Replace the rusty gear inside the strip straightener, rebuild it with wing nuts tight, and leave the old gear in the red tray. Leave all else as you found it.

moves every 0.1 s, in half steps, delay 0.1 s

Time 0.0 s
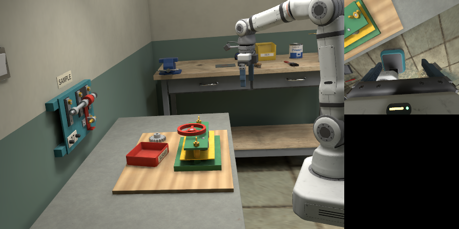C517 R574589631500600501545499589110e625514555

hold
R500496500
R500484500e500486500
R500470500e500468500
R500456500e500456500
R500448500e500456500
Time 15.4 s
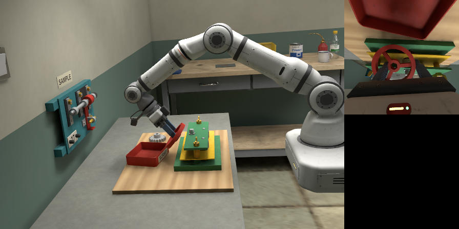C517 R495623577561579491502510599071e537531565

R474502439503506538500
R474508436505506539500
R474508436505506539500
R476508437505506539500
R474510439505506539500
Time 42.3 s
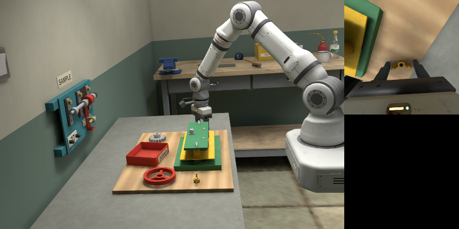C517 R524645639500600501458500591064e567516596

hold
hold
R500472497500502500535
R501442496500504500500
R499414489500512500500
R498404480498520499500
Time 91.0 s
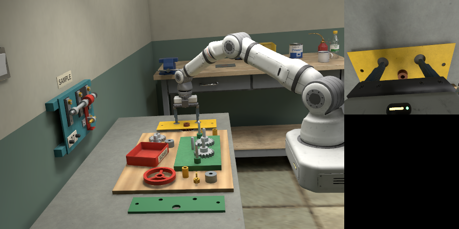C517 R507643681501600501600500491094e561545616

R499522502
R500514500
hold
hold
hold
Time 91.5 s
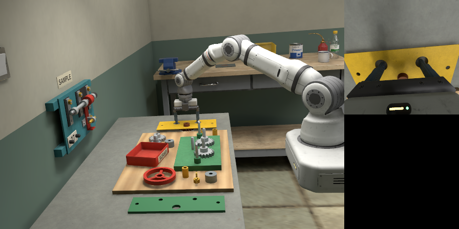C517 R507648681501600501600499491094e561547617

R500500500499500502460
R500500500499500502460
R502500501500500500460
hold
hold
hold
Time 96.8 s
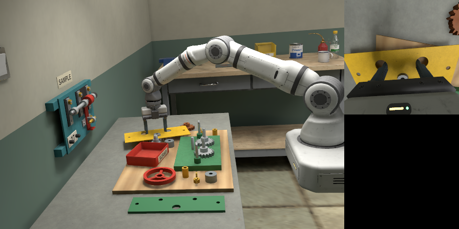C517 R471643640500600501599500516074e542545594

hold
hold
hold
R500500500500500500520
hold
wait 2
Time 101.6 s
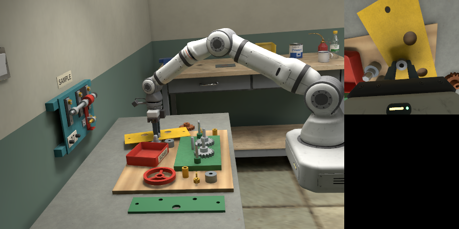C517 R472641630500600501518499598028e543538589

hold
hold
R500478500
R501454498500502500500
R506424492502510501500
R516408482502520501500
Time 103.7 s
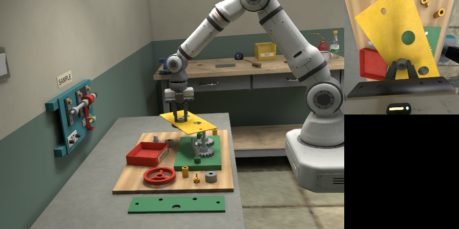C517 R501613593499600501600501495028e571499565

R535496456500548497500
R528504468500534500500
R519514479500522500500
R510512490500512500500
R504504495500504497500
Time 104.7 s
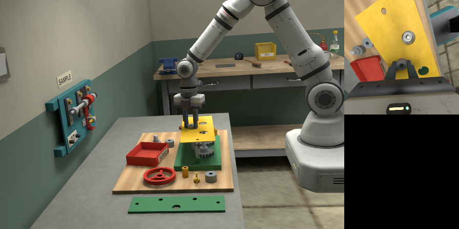C517 R509617582500600501590500457028e575495560

hold
hold
hold
R503492500
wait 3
R503496500498506499500
R502502501498510499500
R502504501
R500504500
R503502500
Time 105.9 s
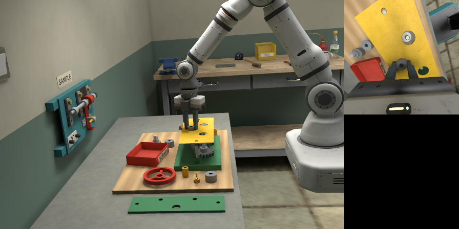C517 R509619582500600500588500453028e574496561

R503498500
R503494500
hold
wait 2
R502494497
R504498495
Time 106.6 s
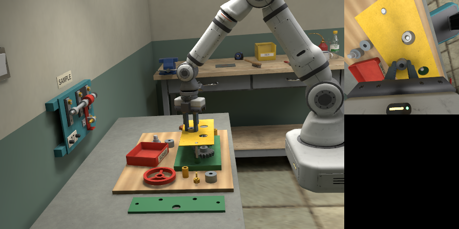C517 R509620582500600500588500453028e573497561

R501500498
R500500500
R502498501
R506494499
R504492501
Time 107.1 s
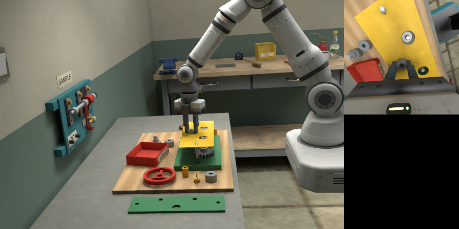C517 R509622582500600500588500453028e572497561

R502492501500502500500
hold
R501494498
hold
R504494501
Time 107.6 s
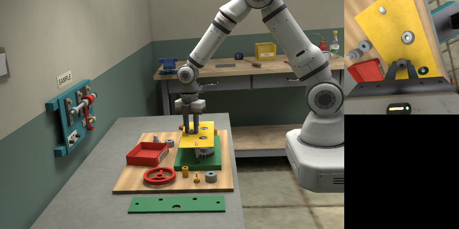C517 R509622582500600500588500452028e572497561

R504496501
R503500500
R501502498
R501500498
hold
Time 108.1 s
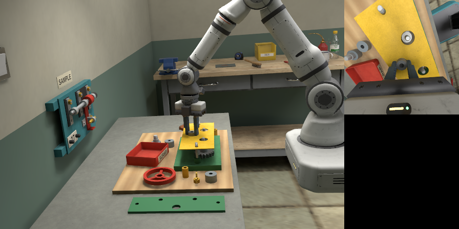C517 R510624582500600500588500452028e571498562

hold
hold
R502508501500512497500
R500524500500524497500
R500528500501520498500
R501518498
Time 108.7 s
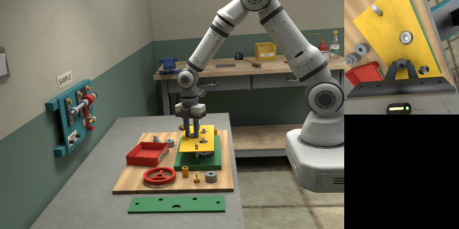C517 R509628582500600500584500445028e569500562

R501508498500502500500
R501504498
R503504500
R503502500
R503500500
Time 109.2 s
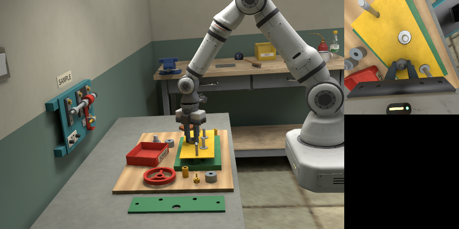C517 R509633582500600500582500442028e566502563

R503498500
hold
hold
R500502500499500502512
hold
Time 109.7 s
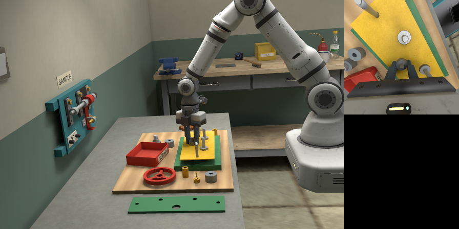C517 R510634582500600500582500442028e565502563

hold
hold
hold
hold
R502486501500500500505
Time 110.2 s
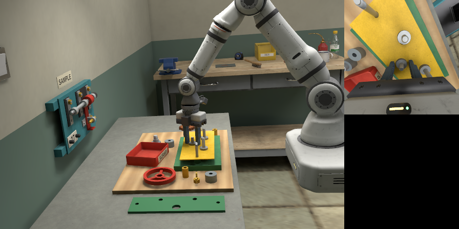C517 R510634582500600500581500442039e565502564

R500462503500498500500
R499444517500488500500
R498442544500470500500
R497452572500454500500
R497464587500442500500
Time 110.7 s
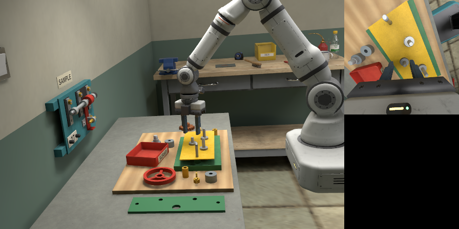C517 R509623588500600500589500454044e571499564

R498474593501436498500
R496480596501434498500
R496488596500436500500
R496500596500436500500
R496514596500436500500
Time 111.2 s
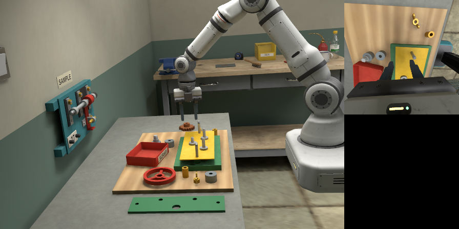C517 R509617613500600500600500509044e572501574

R497524594500436500500
R497530594502436501500
R495530593502436501500
R495530593502436501500
R497530592502436501500
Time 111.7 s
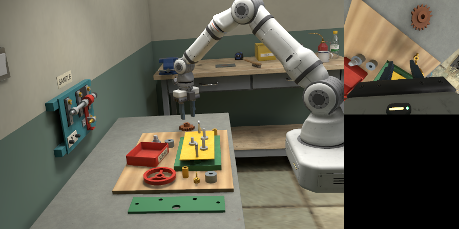C517 R508624638500600500578500563044e567510588

R498530593502436501500
R495528593501436498500
R495530593501438498500
R496532589502440501500
R499536573502450501500
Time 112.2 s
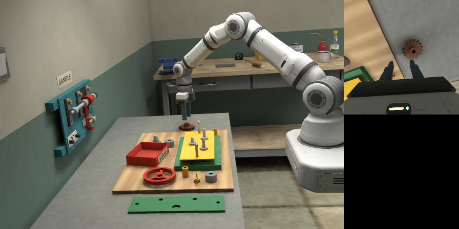C517 R507632662501600500532500595044e563525603

R499540550500464500500
R497534526500480500500
R500518510
R500504503
hold
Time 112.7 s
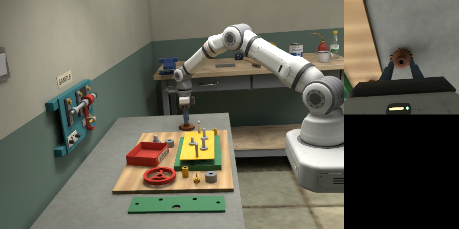C517 R507640671501600500509500600044e561536611

hold
hold
hold
hold
R498514499
R498526499
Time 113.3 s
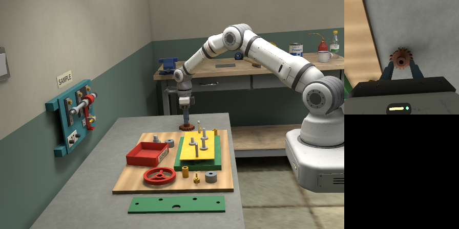C517 R507640671501600500510500600044e561536611

R498528499
R500516500
R501508498
hold
R500500500
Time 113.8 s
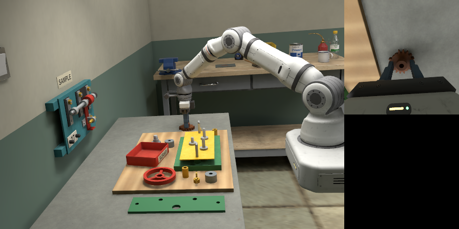C517 R507645671501600500510500600044e560539611

R500498500500500500460
R500498500500500500460
R500500500500500500460
R500500500502500501465
hold
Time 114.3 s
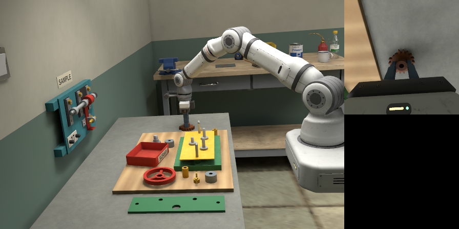C517 R507645671501600500510500600029e560539611

R500500500500500500500
hold
hold
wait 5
R490484480
R479466455500502500500
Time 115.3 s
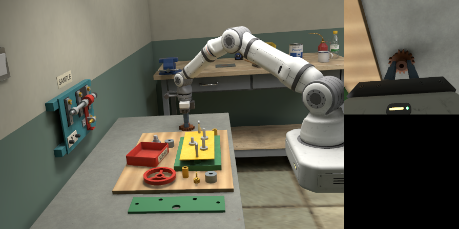C517 R506645671500600500510500600029e560539611

R468450431500504500500
R464446416500506500500
R459454407500506500500
R457462403500508500500
R457466403500508500500
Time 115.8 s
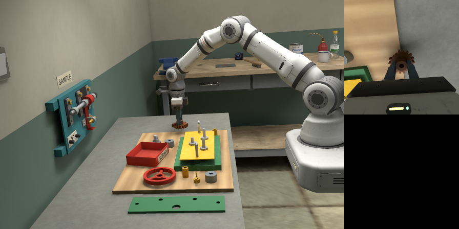C517 R497634651501600501514499599029e558528600

R457466403500506500500
R458466401500506500500
R457468400500506500500
R456472401499506502500
R457478400499506502500
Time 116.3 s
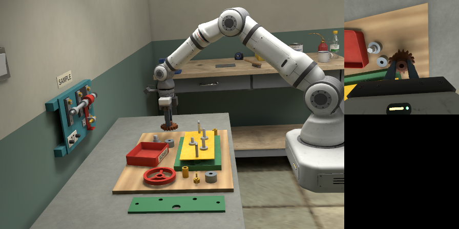C517 R485627625501600501520499598029e554520585

R457486400500508500500
R457492400500508500500
R455496398500506500500
R457496400500506500500
R458498401500506500500
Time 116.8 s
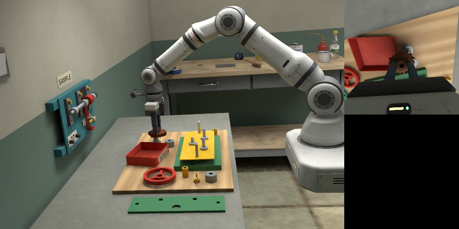C517 R473625599500600501526499596029e550518572

R461502408499506502500
R469514430499506502500
R480524454
R493522479
R499510494
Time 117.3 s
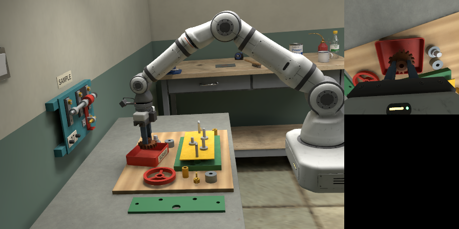C517 R465629580500600501531499595029e544522562

hold
hold
hold
R500496500
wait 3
R502520501
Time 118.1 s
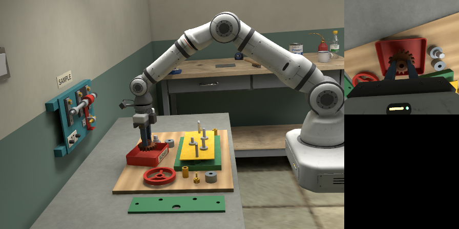C517 R465630580500600501531499595029e543522562

R502542501
R502546501
R500530500
R503516500500500500500
R501510498
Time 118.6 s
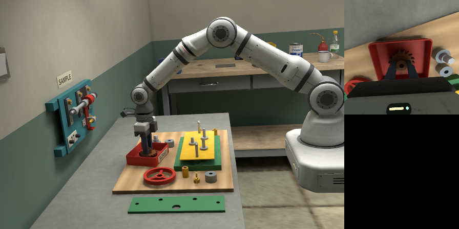C517 R465639580500600501531499595029e540526563

R500506500
R500504500500500500515
R502502501
hold
hold
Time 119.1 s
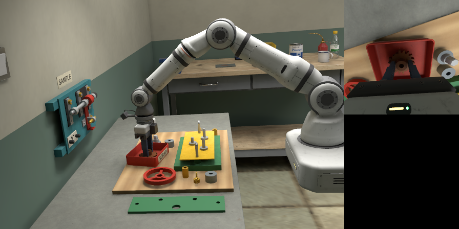C517 R465640580500600501531499595040e540528563

hold
hold
R500476500
R502452501500500500510
R508438509500498500500
R517444524500494500500
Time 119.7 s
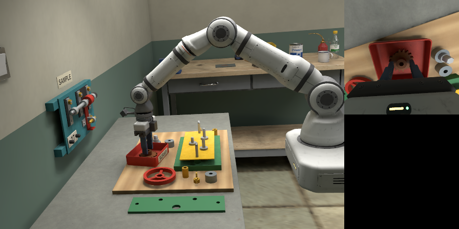C517 R465636580500600501531499595044e541525563

R533464549500490500500
R548486568500486500500
R558502579500484500500
R556510580500482500500
R555518576500482500500
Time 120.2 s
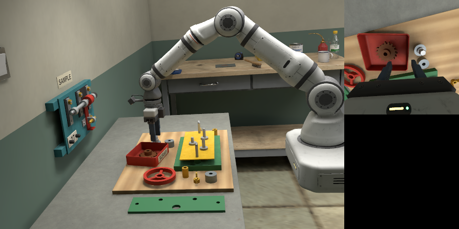C517 R475628594500600501521499598054e549518569

R550526570500486500500
R534534550501490498500
R521536529501494498500
R507526511
R503512502
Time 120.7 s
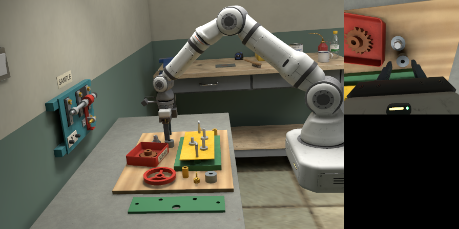C517 R486636609500600501510499600054e551519577

hold
R500500500
R500500500
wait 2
R500514500
R500528500
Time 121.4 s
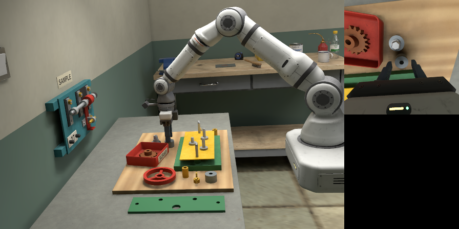C517 R486637609500600501510499600054e551519578

R502530501
R502522501
R500512500
R500508500
hold
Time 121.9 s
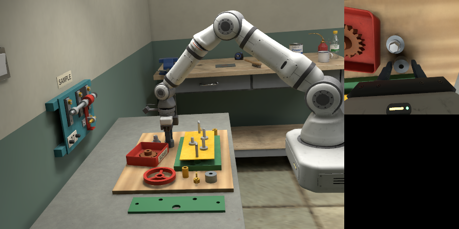C517 R486643609500600501510499600054e549522579

hold
R500500500500500500460
R500500500500500500460
R500500500500500500460
R501500498500500500460
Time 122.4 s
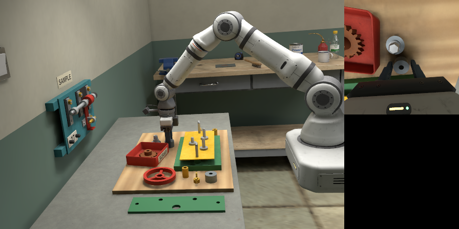C517 R486644609500600501510499600046e549523579

R501500498500500500460
hold
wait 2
R504472498
R511444496
R536428487
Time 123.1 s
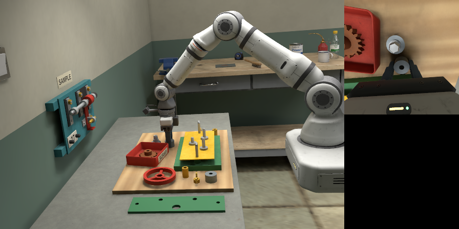C517 R486643609501600501510499600039e549522579

R563430476
R580436469
R586440466
R588444465
R590448464
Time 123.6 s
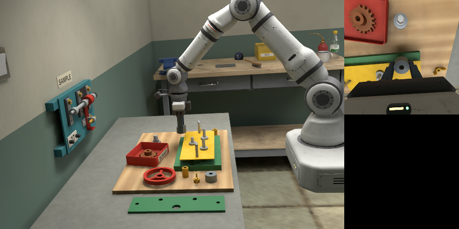C517 R502625603500600501510499600039e565505572

R584458467
R574474471
R549500480
R524522489
R507526498
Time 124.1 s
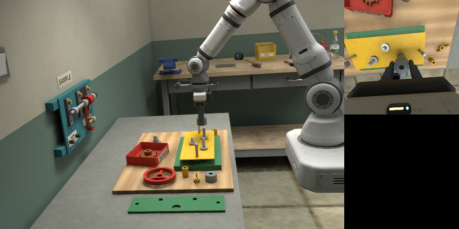C517 R521617595500600501510499600039e581494565

R503518500
R500510500
R500510500
R500508500
hold
